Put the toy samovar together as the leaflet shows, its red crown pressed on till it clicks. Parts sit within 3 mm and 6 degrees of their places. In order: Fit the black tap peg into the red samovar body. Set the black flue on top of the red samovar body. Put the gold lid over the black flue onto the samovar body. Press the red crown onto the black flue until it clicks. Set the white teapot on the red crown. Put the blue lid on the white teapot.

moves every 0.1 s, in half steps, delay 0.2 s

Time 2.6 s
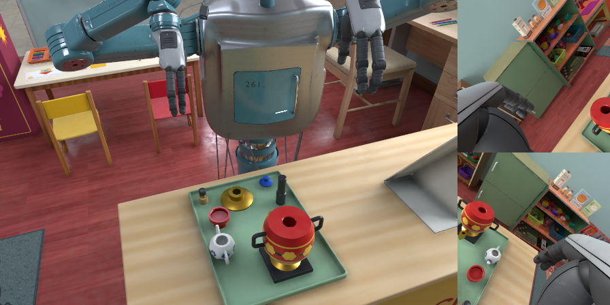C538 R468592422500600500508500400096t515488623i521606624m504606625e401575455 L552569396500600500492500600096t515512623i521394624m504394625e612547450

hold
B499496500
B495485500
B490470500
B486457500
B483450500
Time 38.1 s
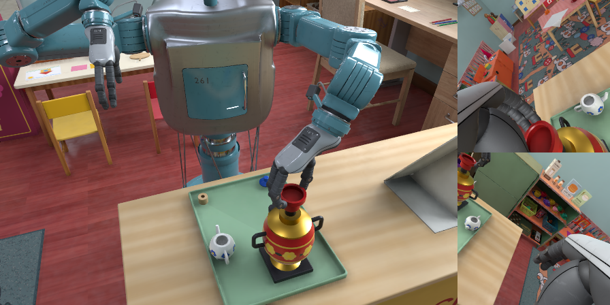C538 R430592431500600500508500400096t515488623i521606624m504606625e362575465 L523615367500600500583500556045t516485624i521425625m504424625e567578445

L500510500
L500510500
L500510500
L500510500
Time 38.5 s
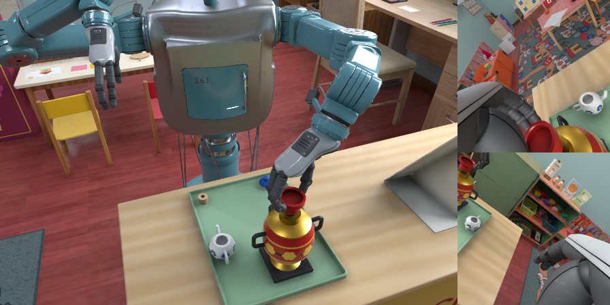C538 R430592431500600500508500400096t515488623i521606624m504606625e362575465 L523617367500600500583500556045t516485624i521425625m504424625e567580445

hold
L500500500
hold
hold
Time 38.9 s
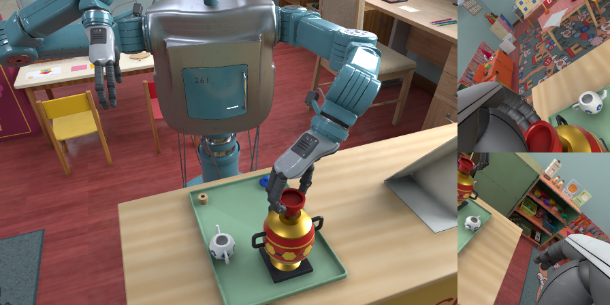C538 R430592431500600500508500400096t515488623i521606624m504606625e362575465 L523618367500600500582500557045t516485624i521425625m504425625e568580445

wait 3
L502500499t501484497i499510498m500506499
L502498499t500493499i500505499m500503499
Lt500501500i500499500m500499500
L500494500
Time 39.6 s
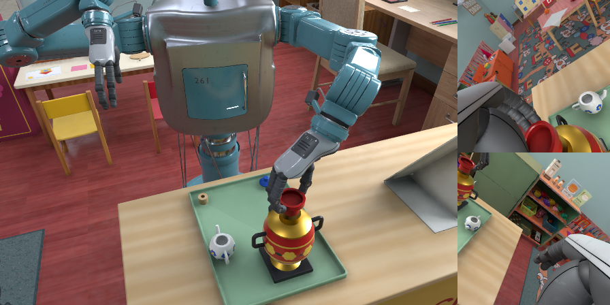C538 R430592431500600500508500400096t515488623i521606624m504606625e362575465 L523618367500600500583500556046t516485624i521425625m504425625e567580445

L500486500t500501500i500498500m500498500
L501478502t500501500i500498500m500498500
L510478508t500503500i500496500m500496500
L521480517t500508500i500490500m500491500
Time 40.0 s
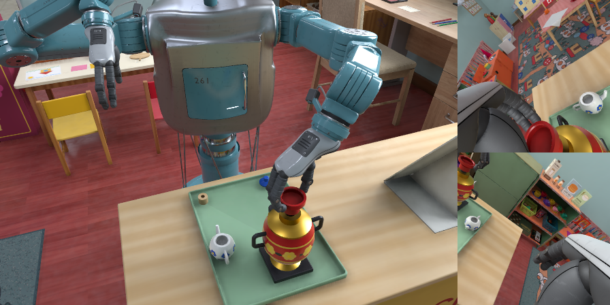C538 R430592431500600500508500400096t515488623i521606624m504606625e362575465 L523615367500600500583500556050t516487624i522423625m504422625e567578445

L534490526t500511500i500486500m500487500
L538498531
L531510525t499504500
L518516516
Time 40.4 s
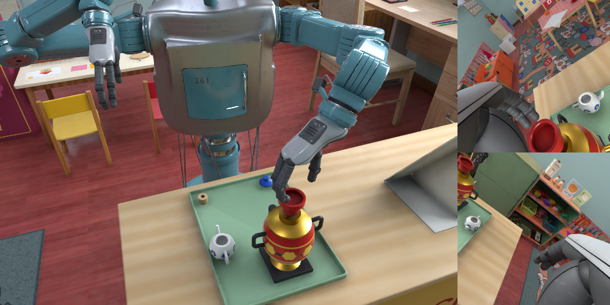C538 R430592431500600500508500400096t515488623i521606624m504606625e362575465 L528612371500600500582500557069t516496625i522411626m504412625e576578449

L508520507
L503522501
L502520499
L500516500
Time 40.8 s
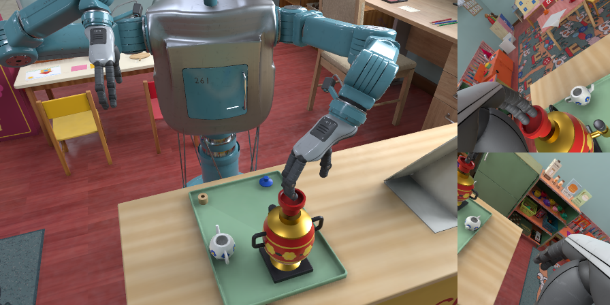C538 R430592431500600500508500400096t515488623i521606624m504606625e362575465 L532616374500600500583500556075t515498625i522408625m504409625e580581450

L501516502
L503522503m500500501
L505526502
L505528502i499501500
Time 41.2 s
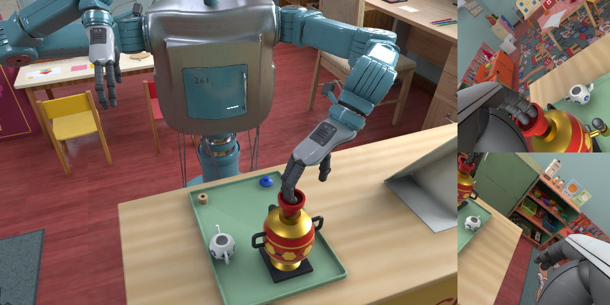C538 R430592432500600500508500400096t515488623i521606624m504606625e362575465 L532617374499600498582502557075t515498625i522408625m504408624e581582451

hold
Lm500501502
hold
hold
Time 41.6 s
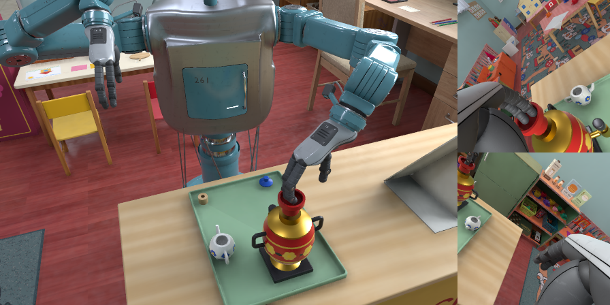C538 R430592432500600500508500400096t515488623i521606624m504606625e362575465 L532618374497600497582504557076t515498625i521407625m504408624e582583451

L504532500i500502501
L505536502
L505538502m501502503
L505540502i499503500
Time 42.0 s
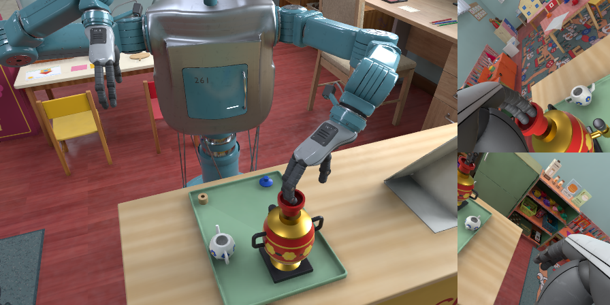C538 R430592432500600500508500400096t515488623i521606624m504606625e362575465 L532618374497600496582505556076t515498625i521407626m504407624e583583452

hold
Li499503500
hold
hold
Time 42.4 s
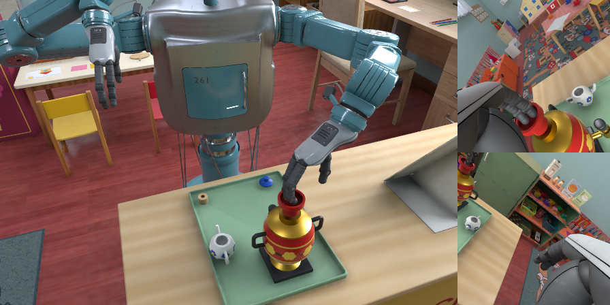C538 R430592432500600500508500400096t515488623i521606624m504606625e362575465 L532618374496600495582506557075t515498625i521409625m504408625e583583452

L503516501e485486491
L499494498i500502500
L497474497
L491460500i501499500
L467460500i501498500m499500499
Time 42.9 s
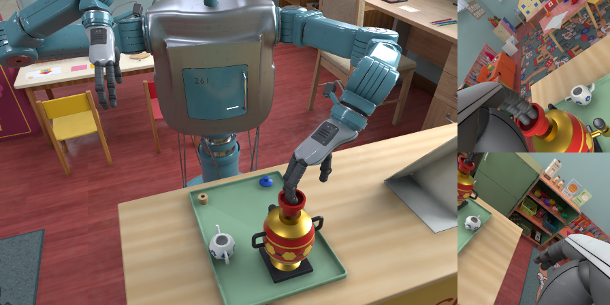C538 R430592431500600500508500400096t515488623i521606624m504606625e362576464 L532616374499600499582502557073t515498625i521411626m505409627e581580451

L440480499m499499498
L420508497i500499500
L411532499m500499499e459504482
L413548498
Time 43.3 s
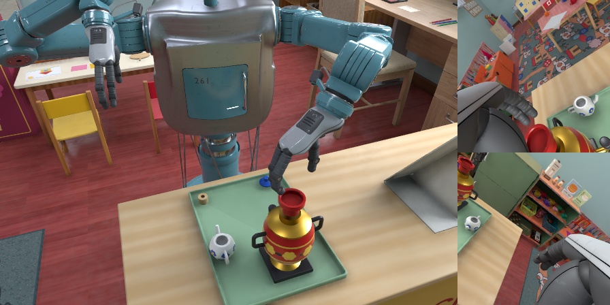C538 R430592431500600500508500400096t515488623i521606624m504606625e362575465 L518612374500600500582500557075t515498625i521409626m504409625e574577447

L418554498
L422562498
L428568497
L437574498
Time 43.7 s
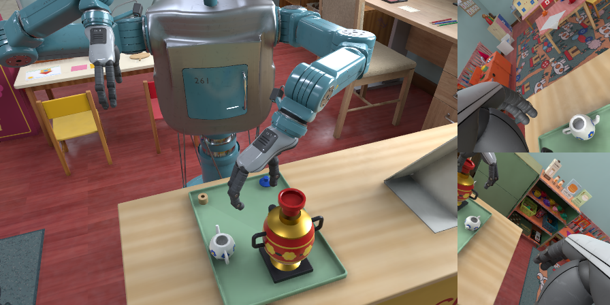C538 R430592431500600500508500400096t515488623i521606624m504606625e362575465 L503623374500600500582500557075t515498625i521409626m504408625e564581444

L445580499
L458578499e466534493
L471572498e472530497
L484558499
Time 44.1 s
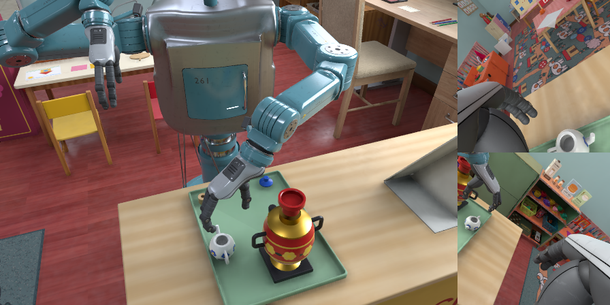C538 R430592431500600500508500400096t515488623i521606624m504606625e362575465 L490641373500600500582500557075t515498625i521409626m504408625e555589442

L491544500
L498528501
L500516500
L500508500
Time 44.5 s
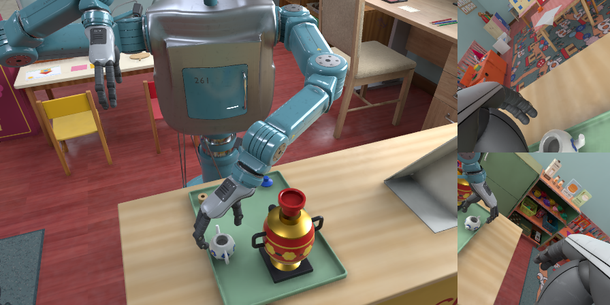C538 R430592431500600500508500400096t515488623i521606624m504606625e362575465 L488649373500600500583500557075t515498625i521409626m504408625e553594442

hold
hold
hold
L500516500t500496500i500504500m500505500
L500532500
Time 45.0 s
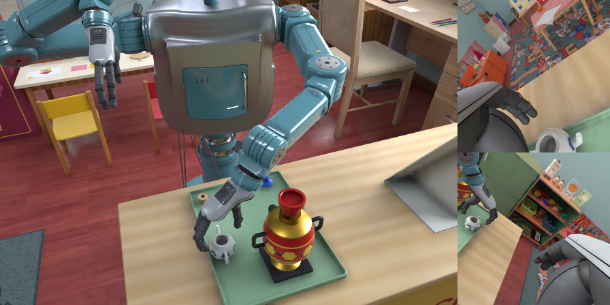C538 R430592431500600500508500400096t515488623i521606624m504606625e362575465 L488650373500600500582500557075t515498625i521409626m504408625e553595442

L500540500t500496500i500504500m500505500
L500540500t500496500i500504500m500505500
L500528500500498500500t500496500i500504500m500505500
L501516502t500496500i500504500m500505500
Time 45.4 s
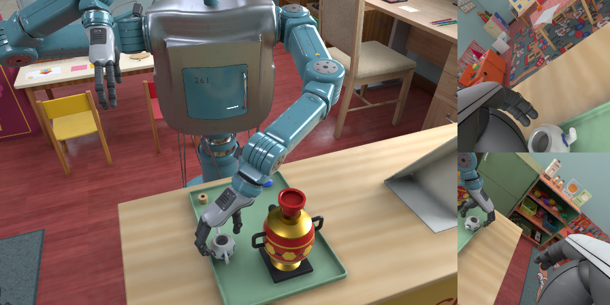C538 R430592431500600500508500400096t515488623i521606624m504606625e362575465 L488656373500600500583500556066t515494625i521413626m504414625e551599442

L500506500500500500500t500496500i500504500m500505500
Lt500496500i500504500m500505500
Lt500496500i500505500m500505500
Lt500501500i500505500m500500499
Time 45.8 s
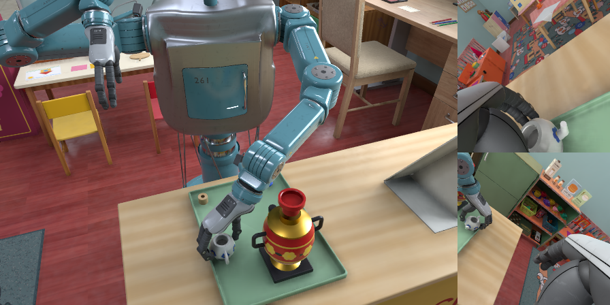C538 R430592431500600500508500400096t515488623i521606624m504606625e362575465 L488659373500600500582500557056t515490625i521418626m504420625e551601442

Li500505500m500499500
Lt500497500i500502500m500502500
Lt501489499i500504499m500504499
Lt501482498i500507499m500506499
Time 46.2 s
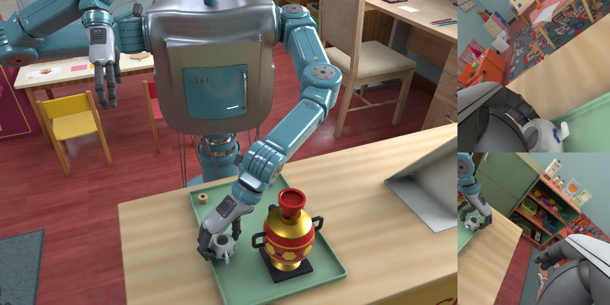C538 R430592431500600500508500400096t515488623i521606624m504606625e362575465 L488659373500600500582500557055t515491625i521422626m504420625e551601442

Lt501482498i500509499
Li499511498m500507499
Lm500508499
L500492500
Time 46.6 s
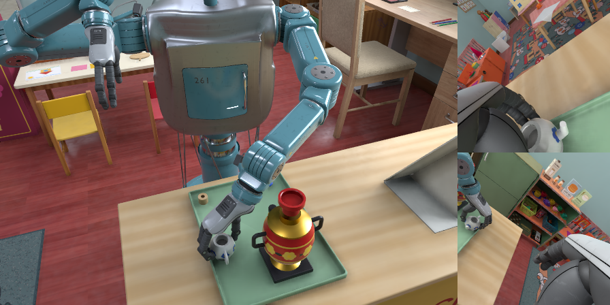C538 R430592431500600500508500400096t515488623i521606624m504606625e362575465 L488660373500600500582500557051t515488624i521422625m504422625e551601442

L500480500t501483498
L502462499500494500500
L502448499500484500500e520458495
L504430500500468500500
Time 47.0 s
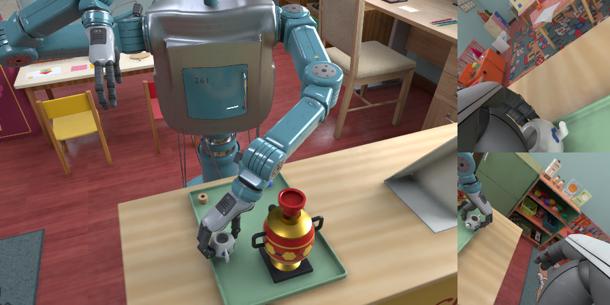C538 R430592431500600500508500400096t515488623i521606624m504606625e362575465 L488654373500600500580500560051t515488624i521423625m504422625e552598442

L506416499500454500500
L513412499500446500500
L516416497501440502500
L520420495501436502500
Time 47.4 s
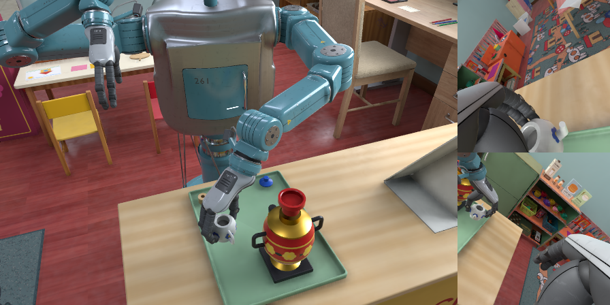C538 R430592431500600500508500400096t515488623i521606624m504606625e362575465 L490639373500600499560500580051t515488624i521423625m504422625e557584442

L522422495503436501500e488434508
L526426495502438499500
L532430494500438500500
L541434492500436500500
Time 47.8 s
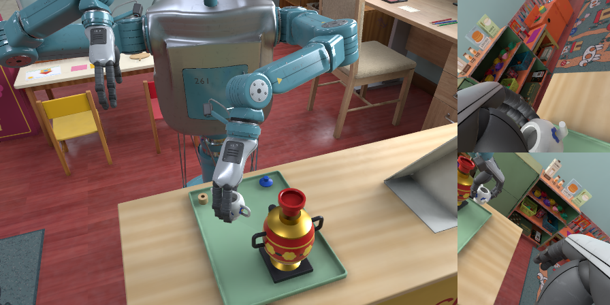C538 R430592431500600500508500400096t515488623i521606624m504606625e362576464 L496620372500600500512500599051t515488624i521423625m504422625e556571443

L548438489500436500500
L559442489500438500500t499483498i500510499
L569450486500440500500e478470505
L575466486500446500500
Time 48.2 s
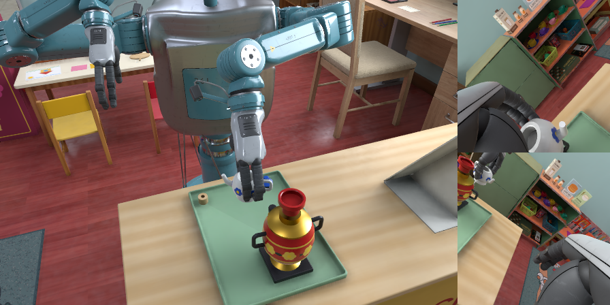C538 R430592431500600500508500400096t515488623i521606624m504606625e362575464 L507607369499600500465500594051t515488624i521423625m504422626e552563445

L575484486500454500500
L560506488502472499500
L540520491501486497500
L520522495
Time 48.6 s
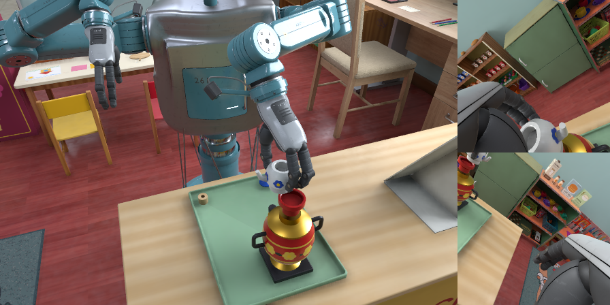C538 R430592431500600500508500400096t515488623i521606624m504606625e362575465 L521605367499600500440499580051t514488624i521423625m504422626e551561445

L508514498
L502506499
Lt502483498
hold
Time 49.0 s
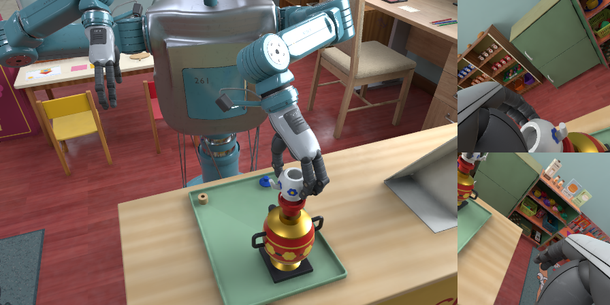C538 R430592431500600500508500400096t515488623i521606624m504606625e362575465 L523608366500600500439500579051t514488624i521423625m504422626e552563445

hold
L500504500
L501508502500498500500
L501510502500496500500
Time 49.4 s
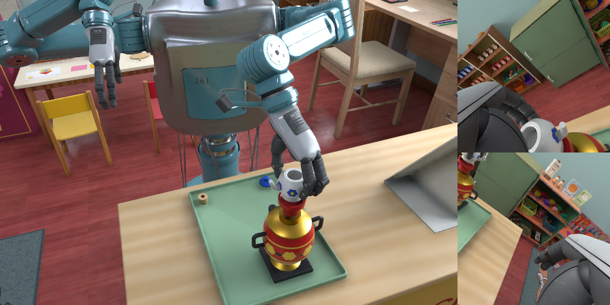C538 R430592431500600500508500400096t515488623i521606624m504606625e362575465 L523608366500600500439500579051t515488624i521423625m504422626e552563445

L500508500
L498508501
L500508500
L500508500
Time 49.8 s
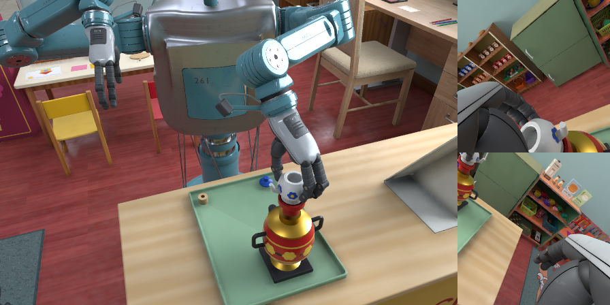C538 R430592431500600500508500400096t515488623i521606624m504606625e362575465 L523610366500600500438500578051t515488624i521423625m504422626e552564445

L500508500
L500508500
L500510500
hold
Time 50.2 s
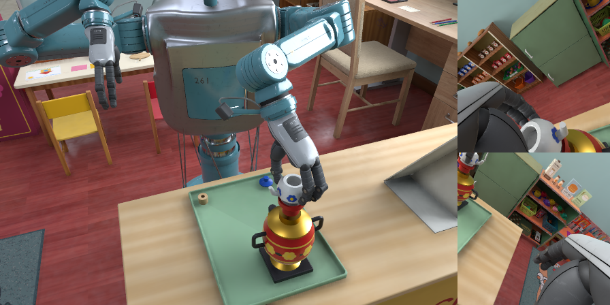C538 R430592431500600500508500400096t515488623i521606624m504606625e362575465 L523612366500600500438500578051t515488624i521423625m504422626e553565444

hold
L500504500t500487499i500508499m501506499
Lt500496500i500503500m500502500
Lt500501500i500499500m500499500
Lt500501500i500498500
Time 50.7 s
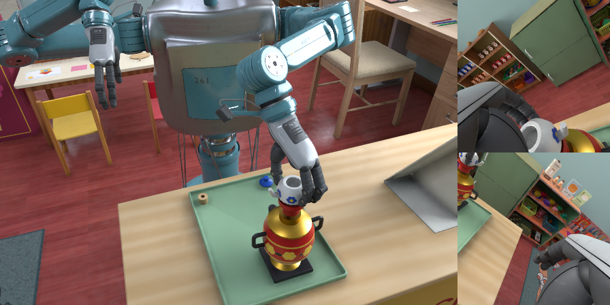C538 R430592431500600500508500400096t515488623i521606624m504606625e362575465 L523612366500600500438500578052t515489624i521422626m504422626e553565444

Lt500501500i500498500m500498500
Lt500502500i500497500m500497500
Lt500505500i500493500m500493500
Lt500507500i500491500m500491500
Lt500504500
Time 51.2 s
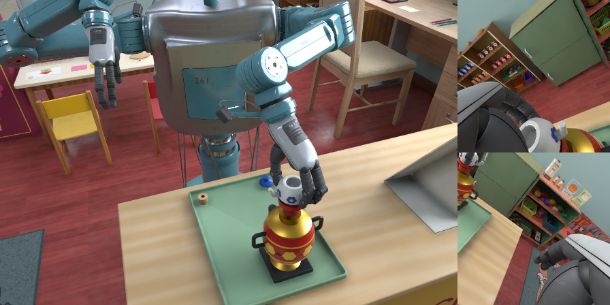C538 R430592431500600500508500400096t515488623i521606624m504606625e362575465 L523613366500600500438500578059t515491624i521418626m504418626e553565444

hold
hold
hold
L500496500
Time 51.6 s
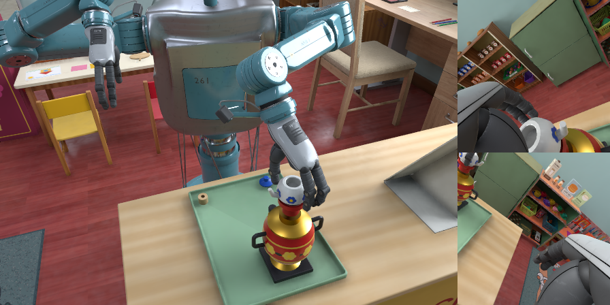C538 R430592431500600500508500400096t515488623i521606624m504606625e362575465 L523613366500600500438500578070t515495624i522411626m504411626e553565444

L500490500
L500482500
L500474500
L500468500e492478506
L500470500e491482504
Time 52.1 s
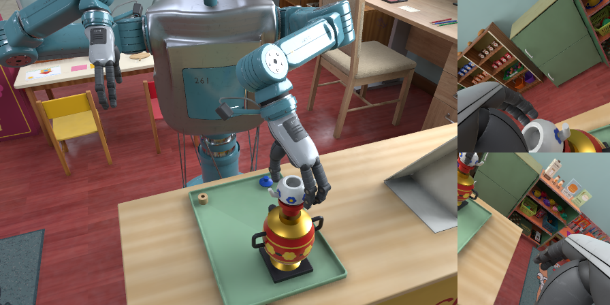C538 R430592431500600500508500400096t515488623i521606624m504606625e362575465 L523610366500600500438500578070t515495624i522411626m504411626e552564445

L500478500
L500488500
hold
L500500500
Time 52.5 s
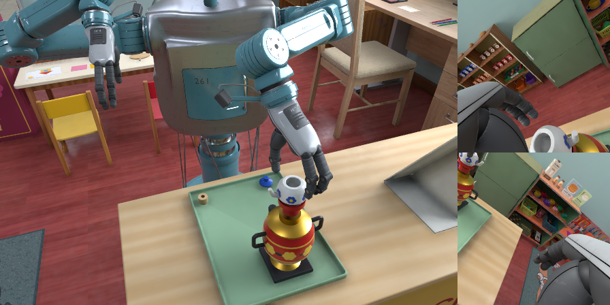C538 R430592431500600500508500400096t515488623i521606624m504606625e362576464 L523605366500600500438500578070t515495624i522411626m504411626e551561445

hold
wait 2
L501490511t500494500i500505500m501506500
L497480523t500489500i500511500m501511500
L497478547500498500500t500488500i500511500m500512500
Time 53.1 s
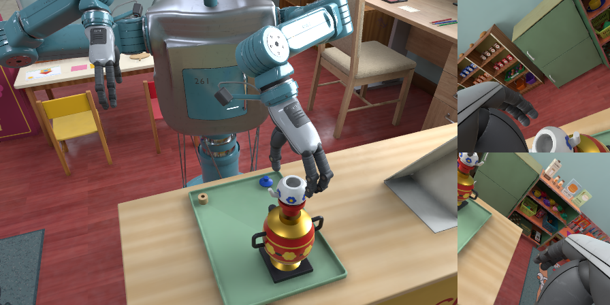C538 R430592431500600500508500400096t515488623i521606624m504606625e362576464 L523604367500600500438500578068t515494624i522412626m504412626e552561446

L494488569500496500500t500489500i500512500m500512500
L494500588500492500500t500490500i500505500m500506500e550472523
L491514601501490502500i500506500m500506500e546474523
L490526603501490502500t500497500i500504500
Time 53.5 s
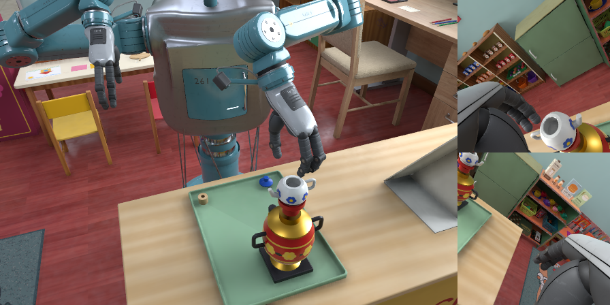C538 R430592431500600500508500400096t515488623i521606624m504606625e362575465 L522601381500600499436501576040t515481625i521426626m504427626e561555450

L493536600503488501500t500500499i500502500
L493546596502488499500t500494499i499505499m500503499
L492556594502488499500t500499500i500502500m500501500e514506502
L492566587503488501500t500494499i500505499m500502499e503510497
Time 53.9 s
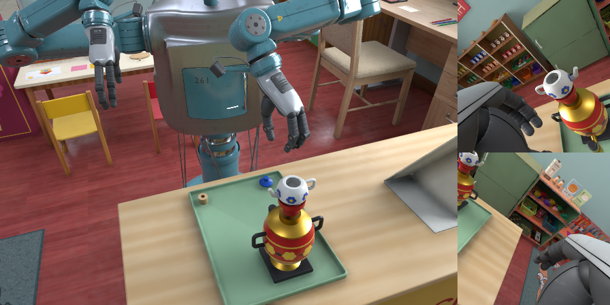C538 R430592431500600500508500400096t515488623i521606624m504606625e362575465 L521608402500600499430501571032t515477624i521430625m504430626e568554453

L494572578503488501500t500501500i500499500m500499500e500518491
L496582568502488499500e490530483
L495588562502488499500t500503501e486536478
L495594551503488501500e480544476
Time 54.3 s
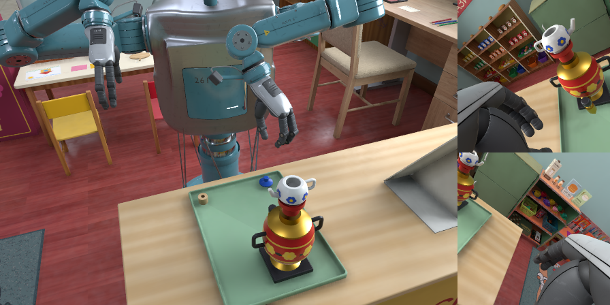C538 R430592431500600500508500400096t515488623i521606624m504606625e362575465 L519623419500600499424501565029t515474624i521432625m504431625e569557451

L495596537503490501500e478552475
L498592525502492499500e478552477
L499582516e483548481
L500564509500498500500e485542487
